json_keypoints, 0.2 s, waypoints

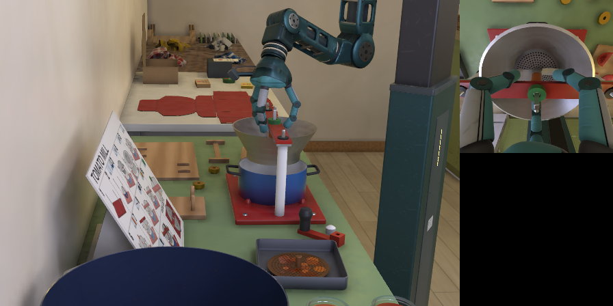R 162 301 959, -2 -1 -100, 11 -99 0, 64, tips 0 -40 153, 35 20 153, -35 20 152. Base. Camera -557 1666 1356, 50 -82 -30, -85 -53 2
{"arm": {"points": [164.6, 301.6, 1079.4, 157.5, 342.8, 959.3, 167.2, 259.3, 959.5], "thumb": [0.0, -40.1, 152.9], "index": [35.1, 20.3, 152.7], "middle": [-34.9, 20.2, 152.1]}, "base": [0.0, 0.0, 0.000]}

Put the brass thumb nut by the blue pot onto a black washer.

{"arm": {"points": [164.6, 301.7, 1083.3, 157.5, 342.8, 963.2, 167.1, 259.4, 963.4], "thumb": [0.0, -40.7, 152.4], "index": [35.0, 19.9, 152.8], "middle": [-34.5, 19.8, 152.1]}}
